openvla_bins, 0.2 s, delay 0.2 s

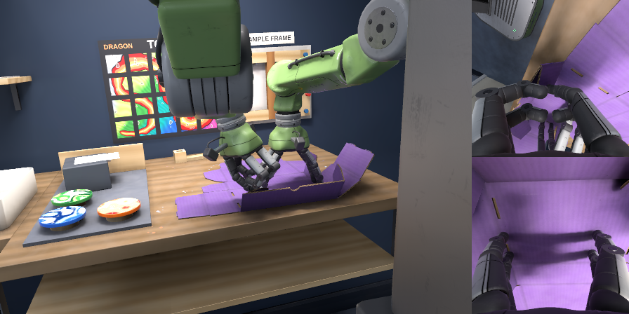R 133 67 891, 6 96 28, -98 11 -18, 126, tips 19 -74 147, 18 75 147, -18 73 147, -18 -74 147. L 43 70 775, 33 90 30, -65 -1 76, 0, tips 0 -1 146, 18 -11 108, -18 -11 108, -18 11 108. Base. Camera 320, -6 -96 -26

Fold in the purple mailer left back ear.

128 128 128 128 128 128 237 128 128 128 128 128 128 128 128 128 128 128 128 104 113 126 117 91 103 0 128 128 128 128 128 128 128 128 128 128 128 128 128 128 128
